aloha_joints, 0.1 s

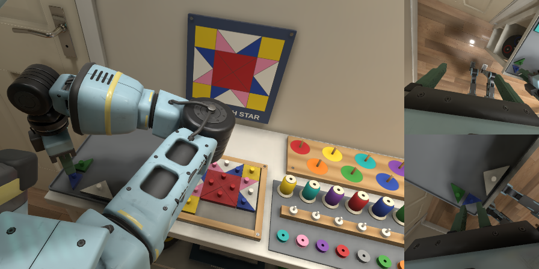R joints 116 23 -81 120 89 -98 147, 387 -48 67, -1 1 -100, -77 -64 0, 23. L joints 145 50 -82 115 115 -106 70, 421 223 241, 0 0 -100, 0 -100 0, 110. Torso joints 326. Camera 29 -382 579, 71 6 -70, 14 -99 6
[2.537, 0.871, -1.438, 2.009, 2.004, -1.846, 1.219, 1.00, 2.033, 0.404, -1.412, 2.097, 1.556, -1.710, 2.563, 0.21, 0.326]

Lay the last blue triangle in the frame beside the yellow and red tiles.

[2.537, 0.871, -1.438, 2.009, 2.004, -1.845, 1.219, 1.00, 2.000, 0.410, -1.439, 2.096, 1.510, -1.690, 2.552, 0.21, 0.326]
